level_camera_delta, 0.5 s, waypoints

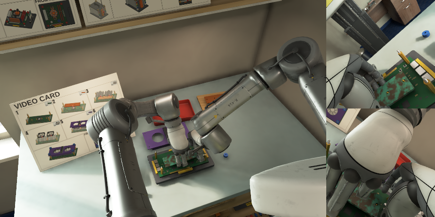R 104 867 595, 0 100 -1, -31 1 95, 33, tips 14 17 125, 16 84 125, 7 47 77, -11 44 68. L 35 873 570, 9 100 3, -32 0 95, 38, tips 14 -23 134, 26 -77 135, 7 -78 135, -11 -47 60. Base. Camera 1734, -2 72 70, 100 3 0

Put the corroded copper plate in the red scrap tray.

R500467500500500500501t500500500i500500500m500500503r500499502 L500499500500500500485t502472492i498515497m500514495r499501500 B500500500
